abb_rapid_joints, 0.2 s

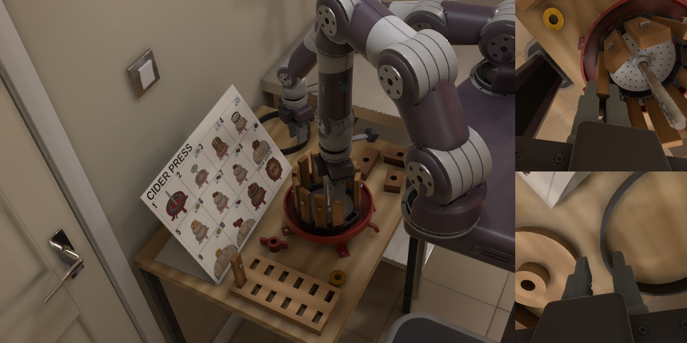R joints 1 94 -5 55 1 36 -67, 568 -198 58, 0 1 -100, 91 -42 0, 25. L joints -28 31 38 107 -3 4 76, 325 51 192, 0 0 -100, 71 -71 0, 11. Torso joints 920. Base. Camera -87 859 1219, 43 -55 -72, -85 -51 -12
T_ROB_R: MoveAbsJ [1.2,93.8,-4.9,54.7,0.8,36.2,-67.1], vmax, fine, tool0;
T_ROB_R: g_MoveTo 25.5;
T_ROB_L: MoveAbsJ [-27.6,31.2,37.5,107.4,-3.2,3.6,75.9], vmax, fine, tool0;
T_ROB_L: g_MoveTo 10.7;
Set_torso [919.9];
Set_base [0.0,0.0,0.0];

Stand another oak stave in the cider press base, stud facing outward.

T_ROB_L: MoveAbsJ [-27.7,32.1,38.0,106.5,-3.7,3.1,76.5], vmax, fine, tool0;
T_ROB_L: g_MoveTo 0.0;
Set_base [-0.1,0.0,0.0];
